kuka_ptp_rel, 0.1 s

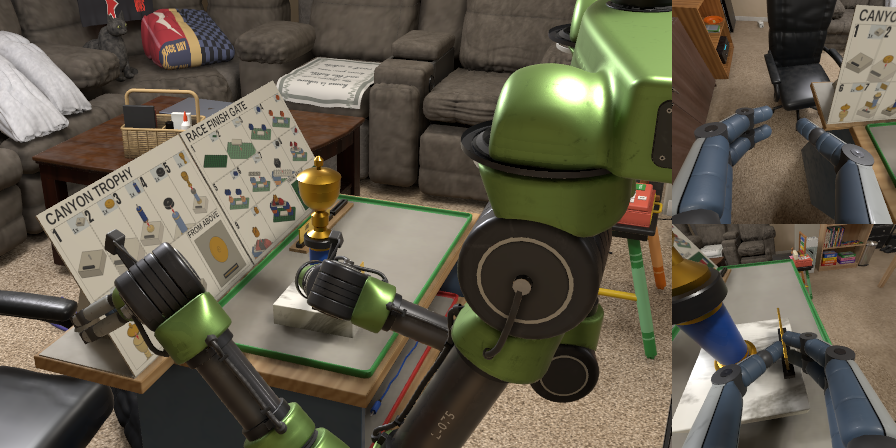R joints -15 -4 116 -61 -77 167, 470 -337 887, -7 -89 -44, -100 7 2, 0, tips 0 -7 145, 12 7 146, -12 8 146. L joints 0 17 123 48 -91 82, 646 119 1030, 80 -15 -58, -18 -98 0, 26, tips 0 22 145, 12 -21 146, -12 -21 146. Torso joints 526. Base. Camera -16 938 1614, 34 -85 -41, -93 -37 -1

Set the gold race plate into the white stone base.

R: PTP_REL {A1 -0.16, A2 -0.04, A3 0.16, A4 0.17, A5 -0.21, A6 0.18}
L: GRIP(26.4)
